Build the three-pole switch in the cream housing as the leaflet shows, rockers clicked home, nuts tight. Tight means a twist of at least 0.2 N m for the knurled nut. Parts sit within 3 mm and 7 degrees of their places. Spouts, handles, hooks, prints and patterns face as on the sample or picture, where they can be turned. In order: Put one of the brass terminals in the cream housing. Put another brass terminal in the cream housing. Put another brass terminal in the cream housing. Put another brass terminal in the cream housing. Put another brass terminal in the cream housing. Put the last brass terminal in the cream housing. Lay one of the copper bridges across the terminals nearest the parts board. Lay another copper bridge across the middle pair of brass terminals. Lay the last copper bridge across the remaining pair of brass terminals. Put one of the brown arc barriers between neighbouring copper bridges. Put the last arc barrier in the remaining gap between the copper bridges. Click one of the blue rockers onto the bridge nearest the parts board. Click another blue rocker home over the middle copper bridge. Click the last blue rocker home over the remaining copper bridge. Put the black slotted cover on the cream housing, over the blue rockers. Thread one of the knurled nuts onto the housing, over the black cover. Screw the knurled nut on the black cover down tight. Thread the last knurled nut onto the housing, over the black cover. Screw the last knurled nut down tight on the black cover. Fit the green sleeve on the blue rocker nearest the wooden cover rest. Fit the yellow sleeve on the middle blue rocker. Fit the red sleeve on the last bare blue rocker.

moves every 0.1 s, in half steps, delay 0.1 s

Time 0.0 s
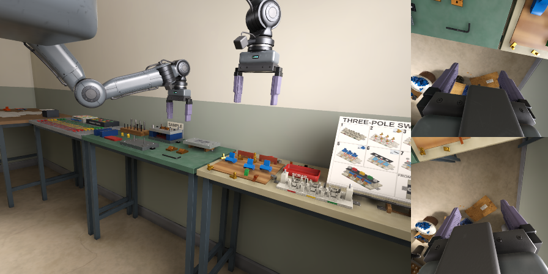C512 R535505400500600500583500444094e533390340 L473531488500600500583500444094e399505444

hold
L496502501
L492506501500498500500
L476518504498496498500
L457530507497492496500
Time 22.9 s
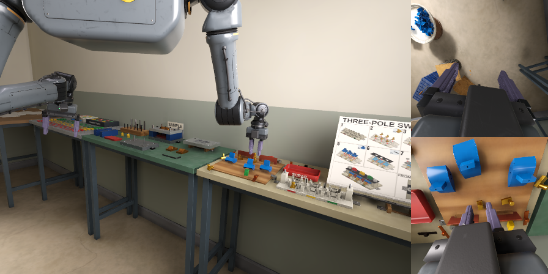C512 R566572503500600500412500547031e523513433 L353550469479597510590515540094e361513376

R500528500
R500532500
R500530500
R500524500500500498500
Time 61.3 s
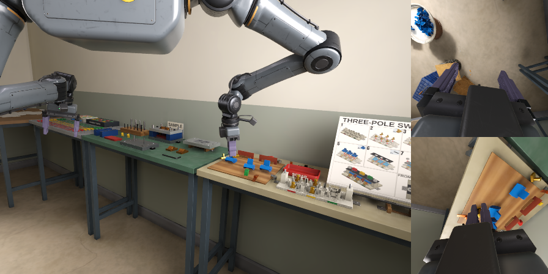C512 R535562464514597519497481598010e585463415 L353550470479597510590515540094e362513376

R596500468503564516500
R598500468503564516500
R598498468502566514500
R598500466500566512500
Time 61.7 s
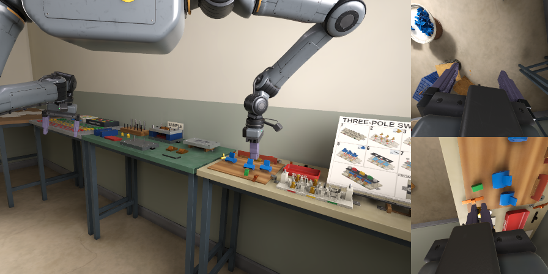C512 R556562457510598515547482587010e590439411 L353550470479597510590515540094e362513376

R598500466500566512500
R598500468500566512500
R598500466498566511500
R596500466498566511500
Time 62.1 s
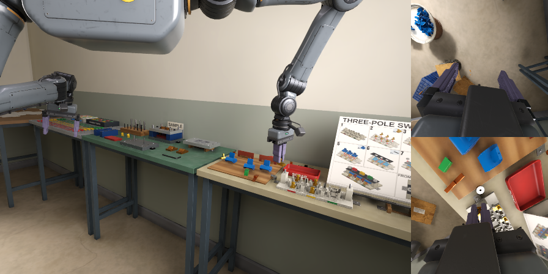C512 R579562450507599510585489551010e590425412 L353550470479597510590515540094e361513376

R596500466497566509500
R598500466495566507500
R596500468495564507500
R596500466497566507500
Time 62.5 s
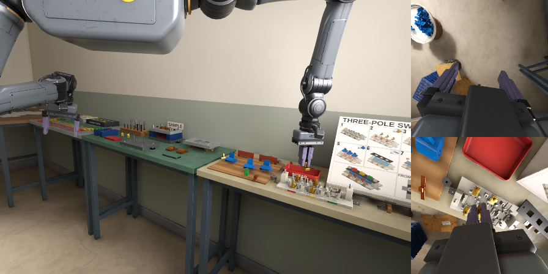C512 R600562442504600505600496503010e590422411 L353550469479597510590515540094e361513376

R590506469497564505500
R579518473495558505500
R555530479496544503500
R531538489498526500500
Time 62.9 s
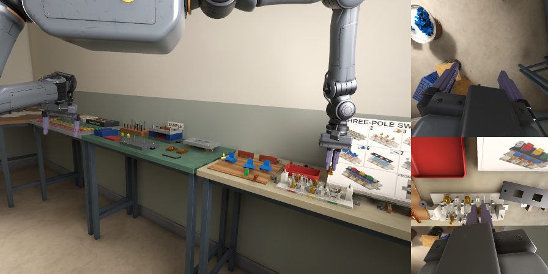C512 R620563435500600501590500456010e590428410 L353550469479597510590515540094e361513376

R513536496498512500500
R504524499
R500512500
R500508500
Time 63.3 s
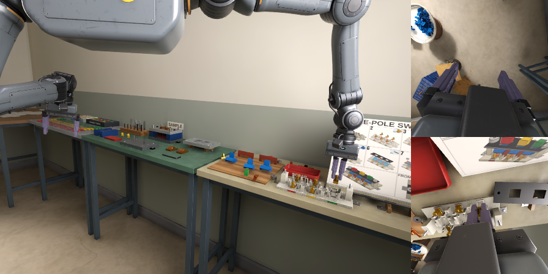C512 R625571434499600500583500445010e591437409 L352550470479597510590515540094e361513376

hold
R500502500
R500500500
hold
hold
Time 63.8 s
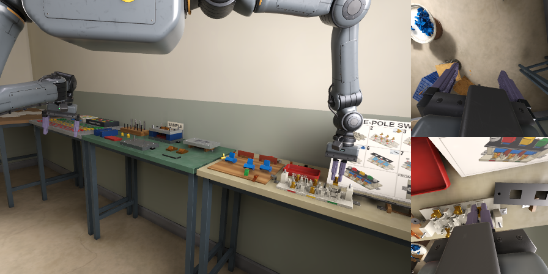C512 R624572434500600500583500445010e591438409 L353550470479597510590515540094e361513376

hold
R500508500
R498518498496498503500
R496522499493498505500
R496518501493500505500
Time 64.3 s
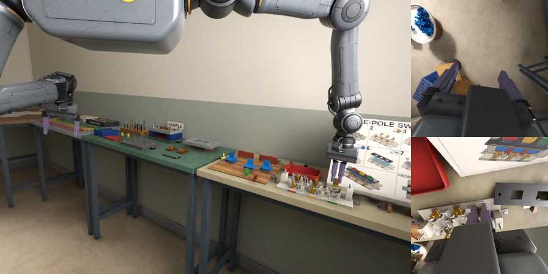C512 R624574433499600498584500445010e591440409 L353550469479597510590515540094e361513376

R498514502494500503500
R500512502
R504508497
R507504495
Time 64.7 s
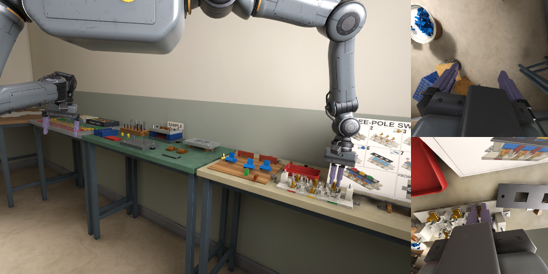C512 R624577434496600494584500446010e590446410 L353550470479597510590515540094e361513376

hold
R498504502
R501504504
R501504506
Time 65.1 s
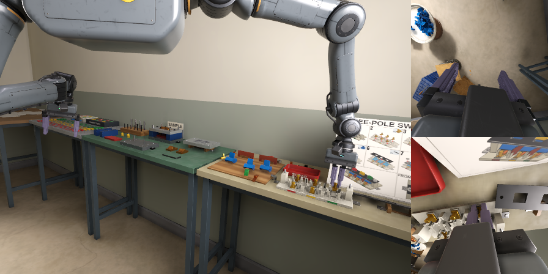C512 R625578433496600494584500446010e590447410 L353550470479597510590515540094e361513376

R501502504507500495500
R498502498511500492500
R497498496508500497500
hold
